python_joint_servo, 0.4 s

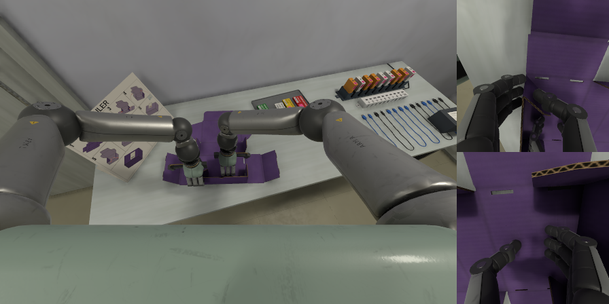R joints 69 2 -112 66 -61 -10 -27, 486 3 20, -1 0 -100, -100 -4 1, 37, tips 0 -29 144, 23 29 146, 0 26 146, -23 27 146. L joints 70 30 -109 100 -64 -22 -20, 419 137 59, 0 0 -100, 100 4 0, 14, tips 0 9 137, 23 -20 144, 0 -23 144, -23 -23 145. Torso joints 871. Base. Head 0 60. Camera 119 1 801, 50 0 -87, 0 -100 0
right.servo_j([1.207, 0.042, -1.963, 1.157, -1.063, -0.171, -0.466])
right.gripper.move(0.037)
right.move_thumb(0.000, -0.029, 0.144)
right.move_index(0.023, 0.029, 0.146)
right.move_middle(0.000, 0.026, 0.146)
right.move_ring(-0.023, 0.027, 0.146)
left.servo_j([1.225, 0.531, -1.895, 1.746, -1.123, -0.376, -0.351])
left.gripper.move(0.014)
left.move_thumb(0.000, 0.009, 0.137)
left.move_index(0.023, -0.020, 0.144)
left.move_middle(0.000, -0.023, 0.144)
left.move_ring(-0.023, -0.023, 0.145)
torso.move(0.871)
base.move(0.000, 0.000, 0.000)
head.move(0.000, 1.048)

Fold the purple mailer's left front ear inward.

right.servo_j([1.193, 0.039, -1.973, 1.142, -1.050, -0.170, -0.478])
right.gripper.move(0.043)
right.move_thumb(0.000, -0.031, 0.145)
right.move_index(0.023, 0.029, 0.147)
right.move_middle(0.000, 0.029, 0.147)
right.move_ring(-0.023, 0.029, 0.147)
left.servo_j([1.228, 0.600, -1.903, 1.779, -1.106, -0.381, -0.391])
left.gripper.move(0.046)
left.move_thumb(0.000, 0.031, 0.144)
left.move_index(0.023, -0.031, 0.146)
left.move_middle(0.000, -0.034, 0.146)
left.move_ring(-0.023, -0.037, 0.146)
head.move(0.003, 1.046)
